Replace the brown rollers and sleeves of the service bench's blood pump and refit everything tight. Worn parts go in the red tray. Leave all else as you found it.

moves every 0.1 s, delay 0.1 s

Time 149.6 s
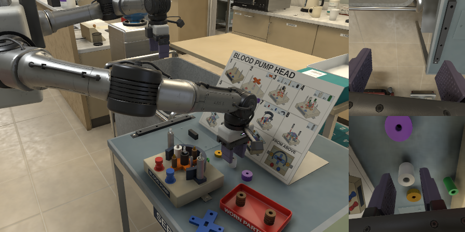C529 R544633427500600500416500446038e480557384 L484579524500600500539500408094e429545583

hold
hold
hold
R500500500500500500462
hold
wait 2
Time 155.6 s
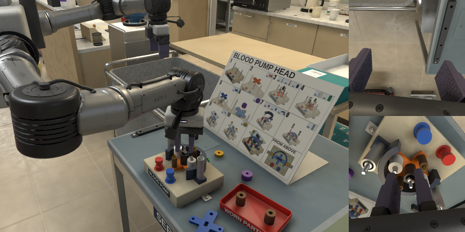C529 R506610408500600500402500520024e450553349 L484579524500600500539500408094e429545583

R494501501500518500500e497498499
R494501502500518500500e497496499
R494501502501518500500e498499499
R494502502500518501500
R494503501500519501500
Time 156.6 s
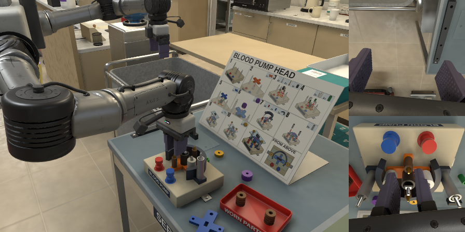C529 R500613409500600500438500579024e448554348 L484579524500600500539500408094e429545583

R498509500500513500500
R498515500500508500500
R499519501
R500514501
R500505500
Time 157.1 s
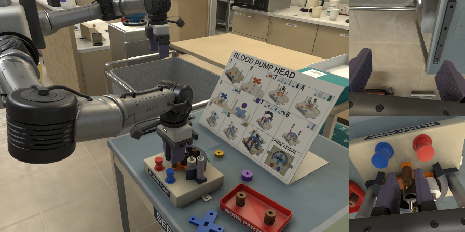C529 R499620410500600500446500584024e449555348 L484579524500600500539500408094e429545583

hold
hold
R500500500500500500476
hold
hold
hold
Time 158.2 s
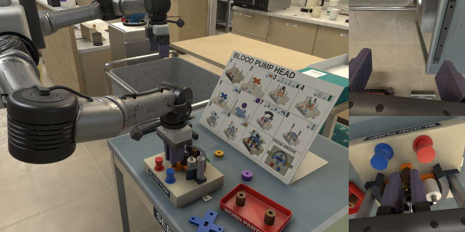C529 R499617410500600500446500584014e448555348 L484579524500600500539500408094e429545583

R501458500
R502454499500499500500
R510465495
R521479489500499500500
R534491483500498500500
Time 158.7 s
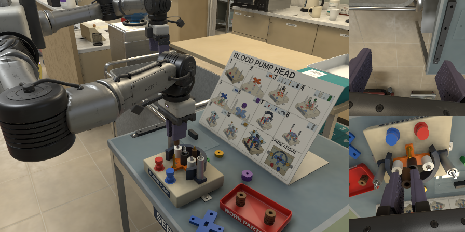C529 R504599407500600500445500584014e448552347 L484579524500600500539500408094e429545583

R543498478500498500500e513491510
R546506477
R545511477500498499500
R542521478
R540528479499498499500
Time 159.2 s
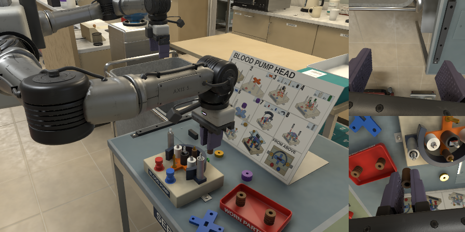C529 R526602396499600501442499582014e456549354 L484579524500600500539500408094e429545583

R539531480
R539532480500498499500
R539532480
R538532480499498500500e528511532
R531534484e526513532
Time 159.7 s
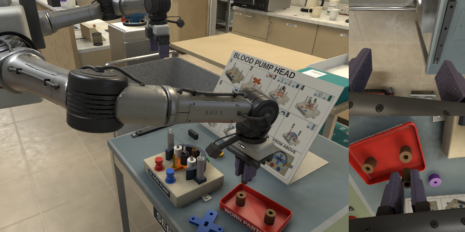C529 R549620385499600500440499580014e470553367 L484579524500600500539500408094e429545583

R523536489499499499500
R512531494
R504524497
R500513499
hold
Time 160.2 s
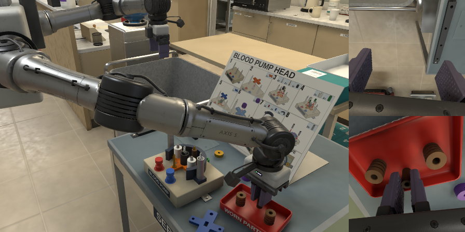C529 R553632383500600500439500579014e476560376 L484579524500600500539500408094e429545583

hold
hold
R500500500500500500510
hold
hold
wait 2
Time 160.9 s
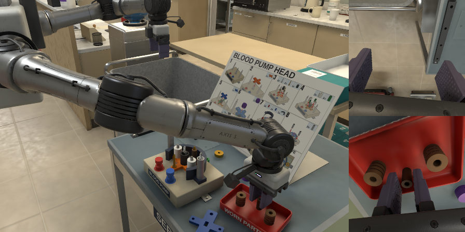C529 R553632383500600500439500579024e476560376 L484579524500600500539500408094e429545583

hold
R500492500
R499477501
R494470507
R485475519
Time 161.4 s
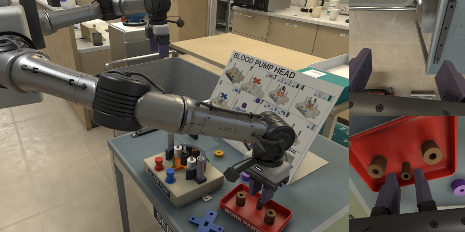C529 R551623385500600500439501579024e474556373 L485579524500600500539500408094e429545584

R475484531500501500500e486483482
R467490540
R464492544501502501505
R464492545501502501500
R464493546500502500500
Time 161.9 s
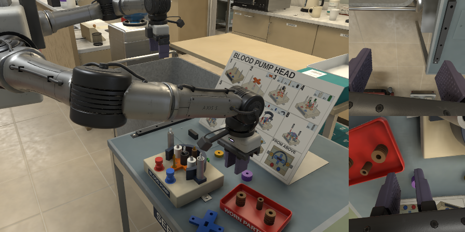C529 R536618404500600500441500581024e467551364 L484579524500600500539500408094e429545583

R464493546500502500500e497495497
R464495546e501492502
R464497546501501501500
R464501545501502501500
R463505545
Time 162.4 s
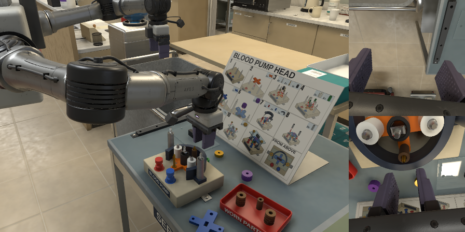C529 R514616430501600500444500583029e467548365 L484579524500600500539500408094e429545583

R464511545500502501500
R465515545e517500522
R468517541500501500500e517499523
R472517535500501500500e516501523
R480513523e511503517
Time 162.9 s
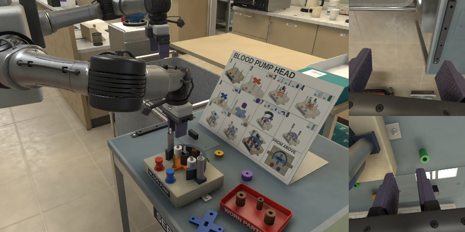C529 R498624450500600499446501584029e475548376 L484579524500600500539500408094e429545583

R491506511
hold
hold
R500500500
R500506500
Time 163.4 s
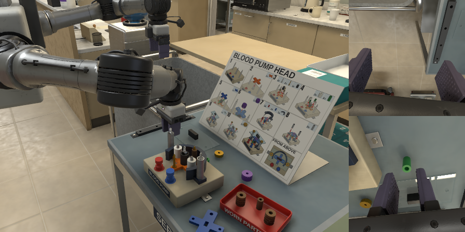C529 R496624452500600500446500584029e477549378 L484579524500600500539500408094e429545583

R500516499
R500521498
R500520499
R500514500
hold
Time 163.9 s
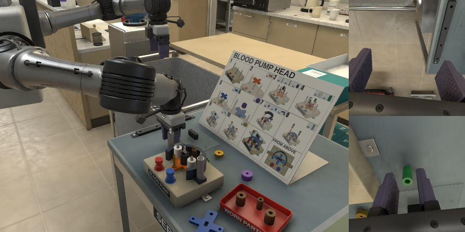C529 R496633452500600500446500584029e478553380 L484579524500600500539500408094e429545583

hold
hold
hold
R500500500501500500471
hold
hold
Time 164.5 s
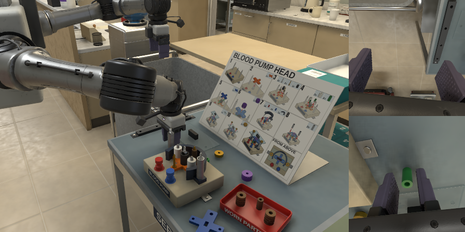C529 R496633452500600500446500584029e478553379 L484579524500600500539500408094e429545583

hold
hold
hold
R500497500
R500483499
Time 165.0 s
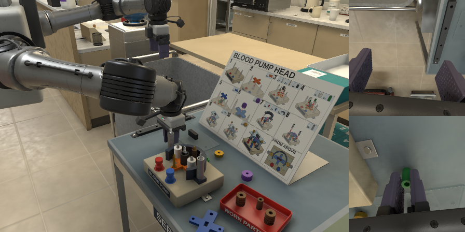C529 R496632452500600500446500584013e478553379 L484579524500600500539500408094e429545583

R500466498e494483491
R501454489e488479484
R502450479
R501450472
R501452468
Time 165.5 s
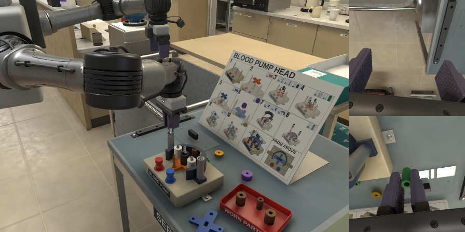C529 R497610444500600501446500584013e470545369 L484579524500600500539500408094e429545583

R503460461
R504471454
R503491448
R503508447499501500500
R503519453
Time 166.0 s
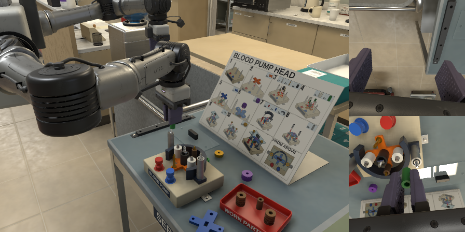C529 R499600420500600501446500584013e453549351 L484579524500600500539500408094e429545583

R502521464
R502514480
R501505493
hold
hold
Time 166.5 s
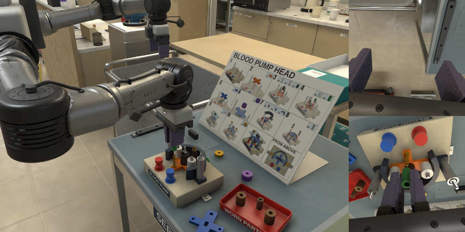C529 R499605410500600500447500585013e447553347 L484579524500600500539500408094e429545583

hold
hold
R500506500
R500513500
R500514500
R500513500
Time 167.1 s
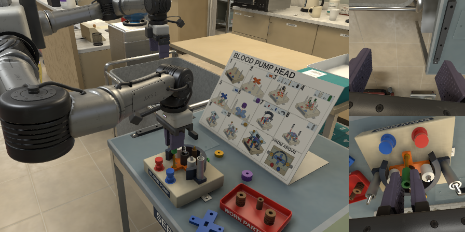C529 R499610410500600500447500584013e447554347 L484579524500600500539500408094e429545583

R500517500
R500521500
R500521500e503499504
R500517500
R500510500
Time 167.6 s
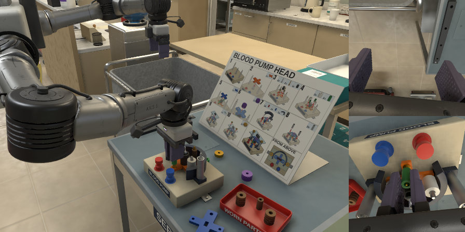C529 R499619410500600500447500584013e449554348 L484579524500600500539500408094e429544583

hold
hold
hold
R501499500500500500511
hold
R500500500
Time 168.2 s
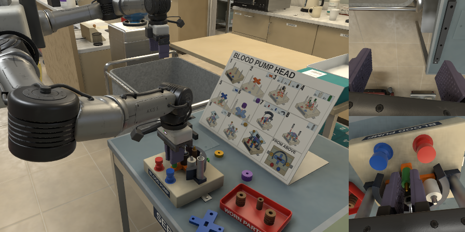C529 R500620410500600500447500585013e449554348 L484579524500600500539500408094e429545584

hold
hold
hold
R500491500
R500475500
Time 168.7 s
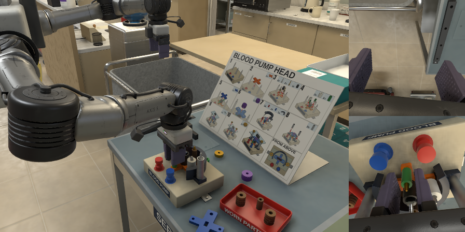C529 R499619410500600500447500585024e449554348 L484579524500600500539500408094e429545584

R506466503
R514468509
R525477516
R533487521e530482525
R530504519e528488524
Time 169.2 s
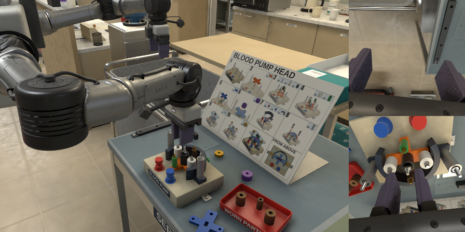C529 R509605416500600500446500584024e456549354 L484579524500600500539500408094e429545583

R519524511e519498517
R506537504
R500535501
R499523500
hold
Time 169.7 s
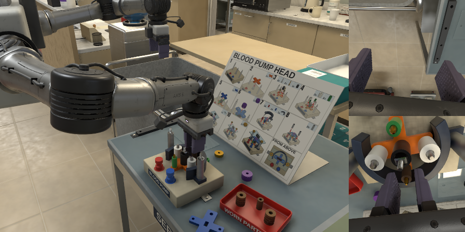C529 R513619419500600500447500584024e462550359 L484579524500600500539500408094e429545583

hold
hold
hold
R500500500500500500476
hold
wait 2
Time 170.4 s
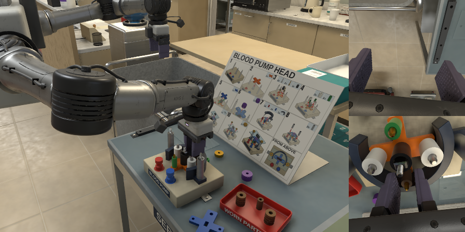C529 R514619419500600500447500584022e462550359 L484579524500600500539500408094e429545583

hold
hold
hold
hold
R500492500
R500478500
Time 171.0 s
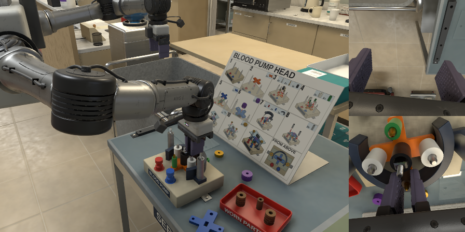C529 R513618419500600500447500584014e462550359 L484579524500600500539500408094e429545583

R501465499500501500500
R501460498500503500500
R505469493500504500500
R512487484500505501500
R519504474500506501500e498501498
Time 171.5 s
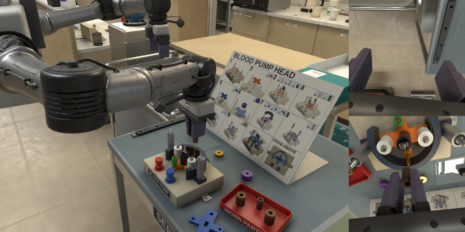C529 R516603415500600500451500587014e460547357 L484579524500600500539500408094e429545583

R525515466500507500500e498502498
R528520461500508499500e499503499
R528521460499508499500
R528521460499508500500
R529521460500508500500
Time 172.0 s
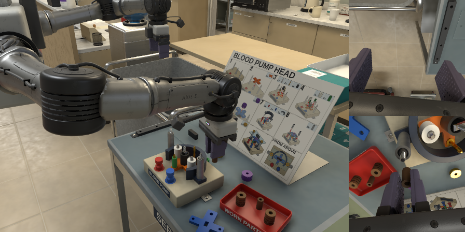C529 R529611398500600500462500593014e460550357 L484579524500600500539500408094e429545583

R529521460500508499500
R528521461500507499500
R526523465499507500500
R520527473499506500500
R513527484500504499500e512510513
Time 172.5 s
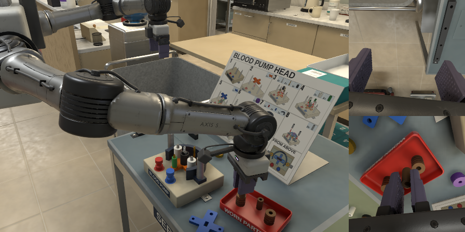C529 R543623378499600500476500597014e467555364 L484579524500600500539500408094e429545583

R505525493500502499500e508506508
R501517498e503504505
Re502503502
hold
hold
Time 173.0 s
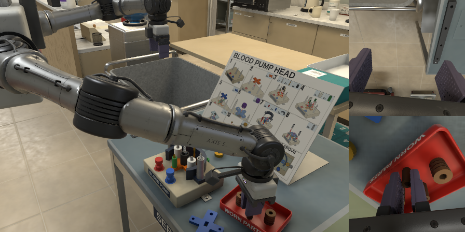C529 R545632375500600500478500598014e469557367 L484579524500600500539500408094e429545583

R500501500
R500501500500500500510
R500500500
hold
hold
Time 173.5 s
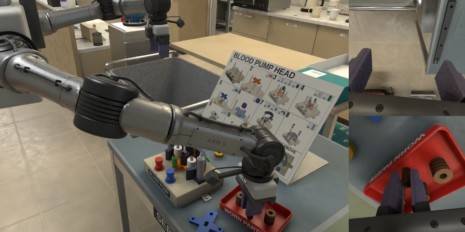C529 R546632375500600500478500598022e469557367 L484579524500600500539500408094e429545583

hold
hold
R500493501
R499479502
R496474511500499500505
R491482527500497500500
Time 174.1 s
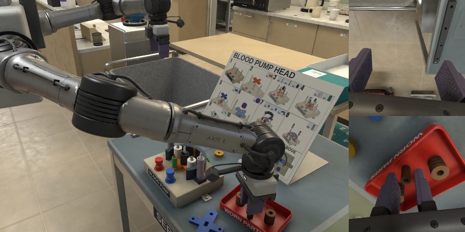C529 R545626376500600500478500598024e468554365 L484579524500600500539500408094e429545584

R486492542500496500500
R483496551500495500500
R482498553500495500500e502493503
R481499554500495501500e505492507
R481501554500495501500e508495510
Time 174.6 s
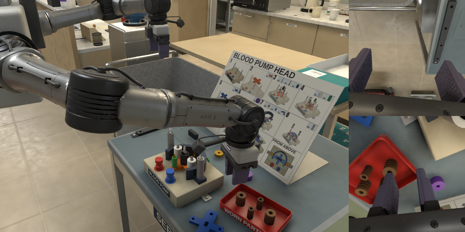C529 R536623402500600499469501595029e468551365 L484579524500600500539500408094e429545583

R481502554501495500500e511497513
R483504551501495500500e512498515
R485505544500495500500e512498516
R489504531
R495502514
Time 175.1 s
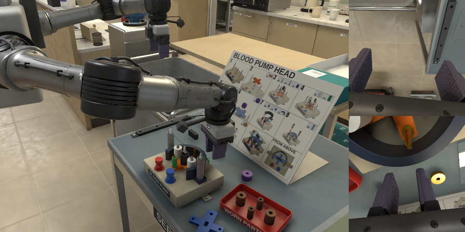C529 R528624425500600499462501592029e473549372 L484579524500600500539500408094e429545583

hold
hold
R500500500
hold
hold
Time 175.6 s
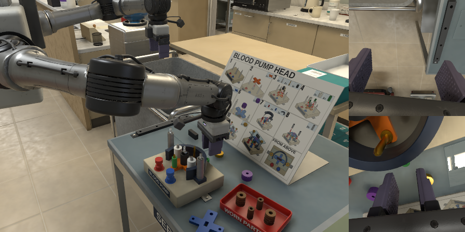C529 R527625427500600500462500592029e473550372 L484579524500600500539500408094e429545583

hold
hold
R501510500
R501520499
R500522499
R500517500
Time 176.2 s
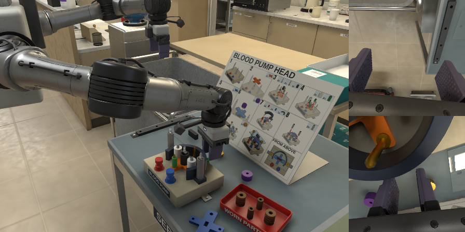C529 R527632427500600500462500592029e474552374 L484579524500600500539500408094e429545583

R500509500
hold
hold
R500484500
R498468499500500500540e494485493
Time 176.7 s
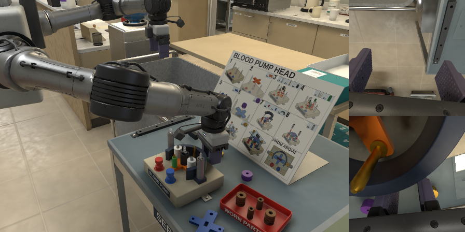C529 R527629427500600500462500592029e474552374 L484579524500600500539500408094e429545583

R491457495500500500540
R482455492500500500540
R474455489500500501540
R470457488500500501540
R472463489500500500540
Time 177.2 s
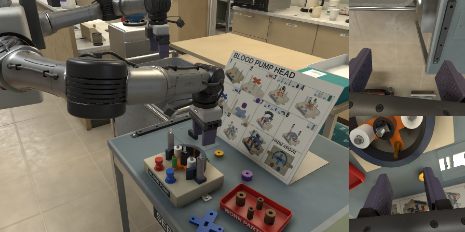C529 R517608422500600500462500592055e464546362 L484579524500600500539500408094e429545583

R477470491500500500539
R487482495
hold
hold
hold
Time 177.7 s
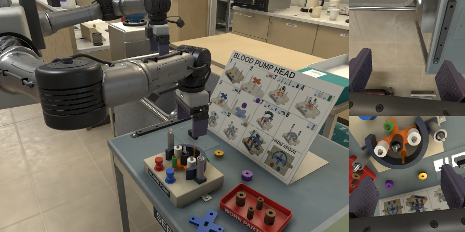C529 R511599420500600500462500592094e459546357 L485579524500600500539500408094e429545583

hold
hold
R504501502500500500460
R510505504500500500460e508495508
R518518507500500500460e514496514
R523532510500500500460
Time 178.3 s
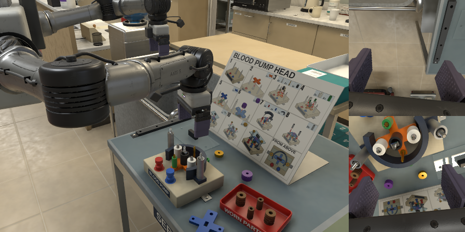C529 R515603422500600500462500592080e463544360 L484579524500600500539500408094e429545583

R525541511500500500460
R525542511500500500460
R521539509500500500467
R515532506
R508519503
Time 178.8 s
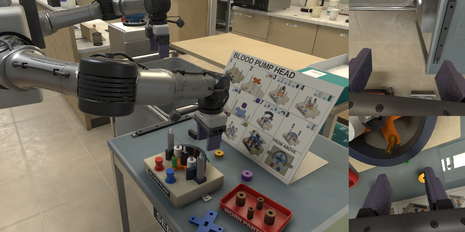C529 R526623427499600500462500592035e473550372 L485579524500600500539500408094e429545583

R502507501
hold
hold
R500510499e502499503
R500520499e503504504
